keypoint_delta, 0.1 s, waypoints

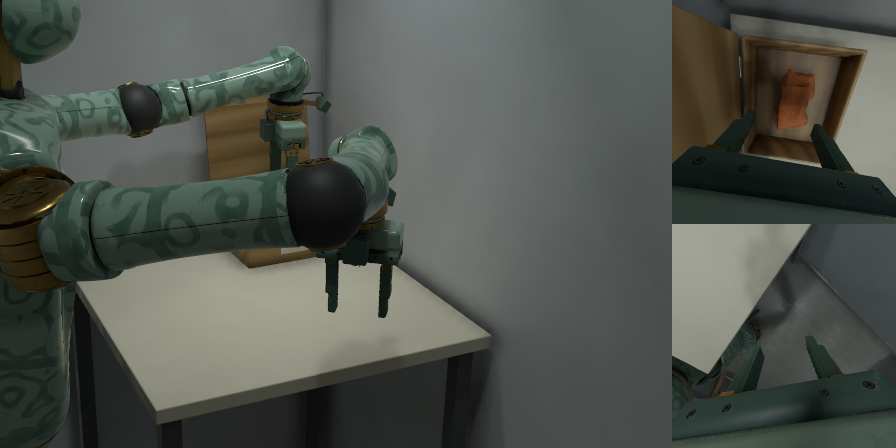R 47 581 1225, 1 100 0, 98 0 -19, 59. L -86 587 1806, -4 100 7, 37 8 -93, 79. Base. Camera 723, 1 35 94, 100 -3 0

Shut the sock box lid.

R500500500500500500500500500 L493434515478504550491486508 B500500500
